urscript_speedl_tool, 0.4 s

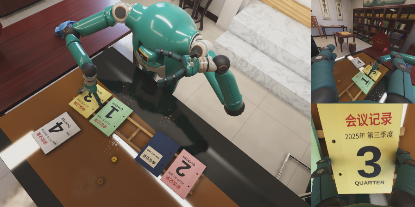R -289 1123 669, -11 98 -16, -80 1 60, 126, tips 0 -83 141, 12 80 143, -12 81 143. L 72 623 528, -100 7 -7, -8 -6 100, 126, tips 0 75 145, 12 -74 147, -12 -74 147. Base. Camera 1904, 8 86 51, 100 -9 0

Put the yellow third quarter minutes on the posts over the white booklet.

speedl(in_tool([0.028, 0.000, -0.064, 0.00, 0.00, 0.00]), a=5) # right
rq_move(0) # right
set_thumb([0.000, 0.000, 0.000]) # right
set_index([0.000, -0.003, 0.000]) # right
set_middle([0.000, 0.000, 0.000]) # right
speedl(in_tool([0.000, 0.000, 0.000, 0.00, 0.00, 0.00]), a=5) # left
rq_move(0) # left
set_thumb([0.000, 0.000, 0.000]) # left
set_index([0.000, 0.000, 0.000]) # left
set_middle([0.000, 0.000, 0.000]) # left
set_base([0.000, 0.000, 0.000])
